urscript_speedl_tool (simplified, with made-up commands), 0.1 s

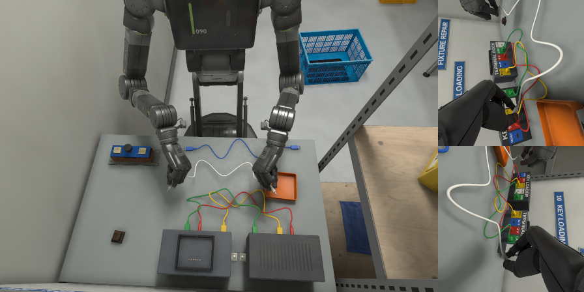R -173 805 282, -38 68 -62, 83 -5 -56, 0, tips 14 35 125, 16 53 126, 6 44 68, -10 42 60, -22 41 55. L 151 804 269, 35 67 -65, 87 2 49, 0, tips 14 -37 124, 16 -57 126, 6 -44 68, -10 -42 60, -21 -40 55. Base. Camera 901, -2 89 46, 100 3 0

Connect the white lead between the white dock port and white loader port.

right: speedl(in_tool([-0.016, 0.027, 0.020, -0.18, 0.01, -0.16]), a=5)
right: rq_move(255)
right: set_thumb([0.000, 0.000, 0.000])
right: set_index([0.000, 0.000, 0.000])
right: set_middle([0.000, 0.000, 0.000])
right: set_ring([0.000, 0.000, 0.000])
right: set_little([0.000, 0.000, 0.000])
left: speedl(in_tool([-0.022, -0.030, 0.018, 0.16, 0.00, 0.15]), a=5)
left: rq_move(254)
left: set_thumb([0.000, 0.000, 0.000])
left: set_index([0.000, 0.000, 0.000])
left: set_middle([0.000, 0.000, 0.000])
left: set_ring([0.000, 0.000, 0.000])
left: set_little([0.000, 0.000, 0.000])
set_base([0.000, 0.000, 0.00])
